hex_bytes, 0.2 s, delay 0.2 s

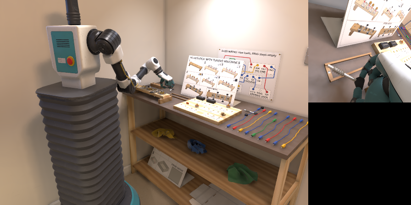R 90 447 1496, 0 100 3, 98 0 -18, 11, tips 18 29 106, 18 64 108, 7 45 63, -10 43 56, -22 42 51. Base. Camera 510, -1 35 94, 100 2 0

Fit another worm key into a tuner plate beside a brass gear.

7ED7F97E181C81D636FFF800800800800800800800800800800800800800800800800800800
